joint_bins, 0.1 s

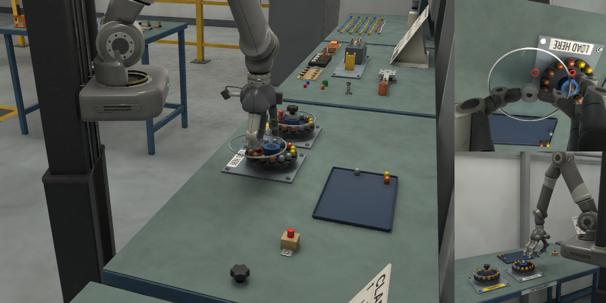R joints -9 22 -16 137 12 26 -103, 421 -26 120, 1 3 -100, 29 96 3, 28, tips 0 -28 158, 30 95 176, 0 23 160, -30 97 176. Torso joints 873. Base. Camera 316 -1314 666, 1 91 -41, 100 -2 0

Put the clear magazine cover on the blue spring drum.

115 128 127 122 121 134 140 22 128 128 128 128 128 128 128 128 128 128 128 128 128 128 128 128
